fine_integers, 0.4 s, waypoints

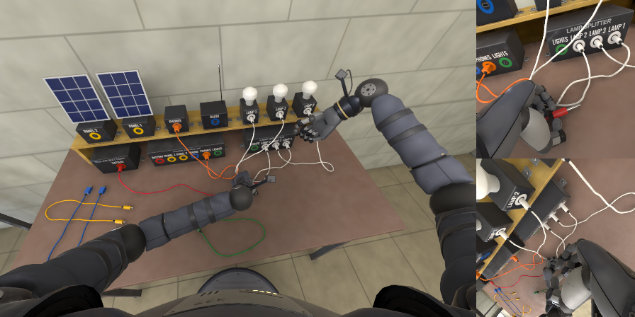R 565 -182 232, -18 95 -26, 28 -20 -94, 7, tips 17 32 106, 18 63 108, 6 44 74, -10 40 66, -21 40 59. L 484 -60 -2, 15 -40 -91, -94 -35 0, 6, tips 18 -31 106, 18 -61 107, 6 -43 74, -10 -40 66, -21 -39 59. Base. Head 0 53. Camera 124 0 656, 61 0 -80, 0 -100 0
56461,-18219,23176,-17886,-3853,-418,656,1707,3161,10606,1785,6282,10812,601,4351,7380,-975,4000,6611,-2101,3962,5921,48382,-6020,-198,23393,-16228,5178,641,1778,-3091,10585,1835,-6128,10656,621,-4335,7410,-984,-4008,6592,-2147,-3916,5949,0,0,0,5,9199

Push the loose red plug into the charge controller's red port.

56524,-18258,23118,-17907,-3831,-430,661,1690,3122,10622,1781,6243,10724,582,4394,7384,-980,3998,6617,-2076,3959,5921,48434,-6133,-417,23386,-16234,5138,273,1776,-3508,10613,1801,-6003,10810,615,-4329,7467,-988,-4034,6609,-2059,-3918,5947,-16,0,-2,1,9199
